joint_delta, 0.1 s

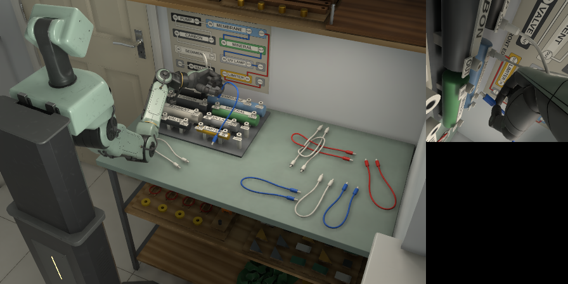R joints -17 35 75 -66 -70 -23, 798 -27 145, 11 -96 -25, 99 13 -8, 0, tips 23 46 130, 25 63 131, 8 55 75, -13 52 67. Torso joints 565. Base. Camera -627 -809 1249, 65 39 -65, 48 -88 -4

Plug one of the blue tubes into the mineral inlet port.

R506490514528513468500t501513493i502489494m500500500r500500500 B500500500
